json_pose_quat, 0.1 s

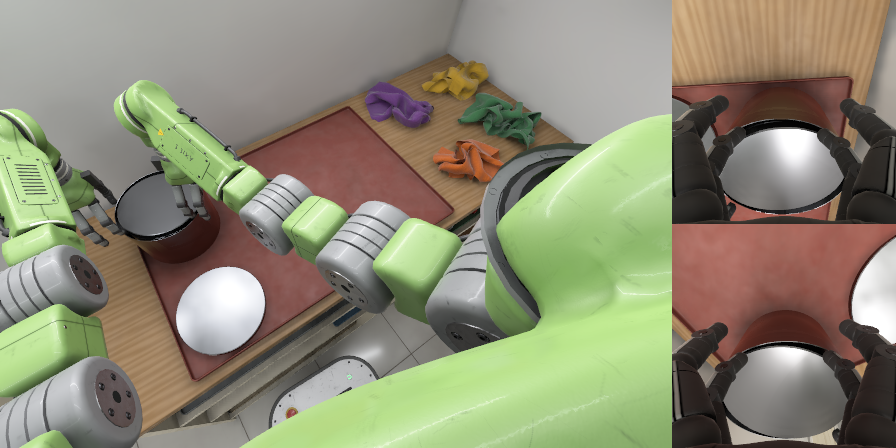R 636 30 160, 0 0 -100, -91 41 0, 108, tips 18 -62 147, 18 62 146, -18 51 149, -18 -49 149. L 682 239 161, 0 0 -100, 100 -1 0, 108, tips 18 62 147, 18 -62 147, -18 -50 148, -18 45 148. Base. Head -30 60. Camera 95 -32 784, 43 -25 -87, -50 -87 0
{"right": {"position": [0.636, 0.030, 0.160], "rotation": [0.001, 0.541, -0.841, 0.000], "gripper": 0.108, "thumb": [0.018, -0.062, 0.147], "index": [0.018, 0.062, 0.146], "middle": [-0.018, 0.051, 0.149], "ring": [-0.018, -0.049, 0.149]}, "left": {"position": [0.682, 0.239, 0.161], "rotation": [0.001, 0.710, 0.704, -0.001], "gripper": 0.108, "thumb": [0.018, 0.062, 0.147], "index": [0.018, -0.062, 0.147], "middle": [-0.018, -0.050, 0.148], "ring": [-0.018, 0.045, 0.148]}, "base": [0.000, 0.000, 0.000], "head": [-0.523, 1.048]}

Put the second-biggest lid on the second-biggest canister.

{"right": {"position": [0.632, 0.019, 0.167], "rotation": [0.001, 0.541, -0.841, -0.001], "gripper": 0.109, "thumb": [0.018, -0.063, 0.146], "middle": [-0.018, 0.058, 0.147], "ring": [-0.018, -0.060, 0.147]}, "left": {"position": [0.683, 0.238, 0.170], "rotation": [0.002, 0.711, 0.703, -0.001], "gripper": 0.109, "middle": [-0.018, -0.059, 0.147], "ring": [-0.018, 0.056, 0.147]}}
